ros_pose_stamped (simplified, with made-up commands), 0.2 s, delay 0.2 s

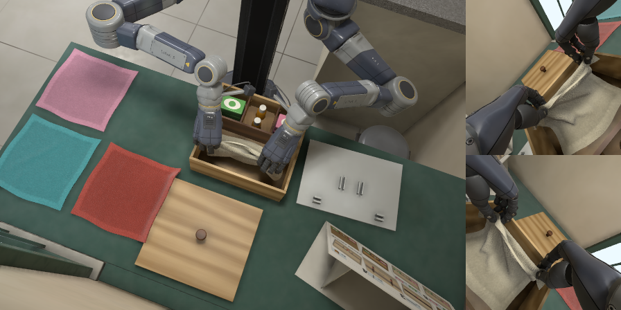R 496 25 133, 0 0 -100, 95 30 0, 0, tips 16 39 125, 22 52 126, 7 52 126, -13 47 121, -27 49 110. L 477 190 133, 0 0 -100, -96 29 0, 3, tips 17 -57 121, 22 -75 125, 4 -75 125, -13 -71 122, -28 -73 110. Base. Camera 891 154 1130, -36 -6 -93, -33 94 7
right_pose: {position: {x: 0.4956, y: 0.0254, z: 0.1333}, orientation: {x: -0.590, y: -0.807, z: 0.000, w: 0.002}}
right_gripper: {position: 0.0000}
right_thumb: {thumb_x: 0.0160, thumb_y: 0.0393, thumb_z: 0.1250}
right_index: {index_x: 0.0216, index_y: 0.0523, index_z: 0.1263}
right_middle: {middle_x: 0.0075, middle_y: 0.0522, middle_z: 0.1261}
right_ring: {ring_x: -0.0126, ring_y: 0.0468, ring_z: 0.1212}
right_little: {little_x: -0.0272, little_y: 0.0487, little_z: 0.1095}
left_pose: {position: {x: 0.4768, y: 0.1903, z: 0.1328}, orientation: {x: 0.596, y: -0.803, z: -0.001, w: 0.001}}
left_gripper: {position: 0.0035}
left_thumb: {thumb_x: 0.0168, thumb_y: -0.0567, thumb_z: 0.1208}
left_index: {index_x: 0.0217, index_y: -0.0751, index_z: 0.1254}
left_middle: {middle_x: 0.0043, middle_y: -0.0754, middle_z: 0.1249}
left_ring: {ring_x: -0.0130, ring_y: -0.0711, ring_z: 0.1217}
left_little: {little_x: -0.0275, little_y: -0.0734, little_z: 0.1097}
base: {forward: 0.0000, left: 0.0000, turn_left: 0.000}

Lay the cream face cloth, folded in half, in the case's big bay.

right_pose: {position: {x: 0.5130, y: 0.0306, z: 0.1181}, orientation: {x: -0.590, y: -0.807, z: -0.001, w: 0.001}}
right_thumb: {thumb_x: 0.0204, thumb_y: 0.0788, thumb_z: 0.1038}
right_index: {index_x: 0.0187, index_y: 0.0280, index_z: 0.1148}
right_middle: {middle_x: 0.0053, middle_y: 0.0400, middle_z: 0.1198}
right_little: {little_x: -0.0280, little_y: 0.0495, little_z: 0.1087}
left_pose: {position: {x: 0.4942, y: 0.1974, z: 0.1176}, orientation: {x: 0.596, y: -0.803, z: 0.000, w: -0.001}}
left_gripper: {position: 0.0000}
left_thumb: {thumb_x: 0.0194, thumb_y: -0.0804, thumb_z: 0.1057}
left_index: {index_x: 0.0206, index_y: -0.0542, index_z: 0.1204}
left_middle: {middle_x: 0.0046, middle_y: -0.0678, middle_z: 0.1231}
left_ring: {ring_x: -0.0130, ring_y: -0.0711, ring_z: 0.1216}
